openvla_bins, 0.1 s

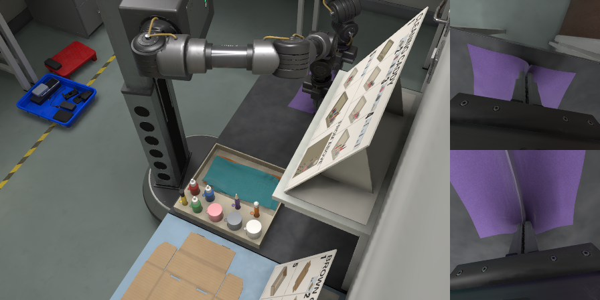R 334 -158 1616, 8 59 80, 88 33 -34, 2. L 431 -302 1715, 8 60 80, 88 34 -34, 2. Base. Camera 1253, -8 -60 -80

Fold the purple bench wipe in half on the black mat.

125 123 123 128 128 128 3 125 122 123 128 128 128 3 128 128 128
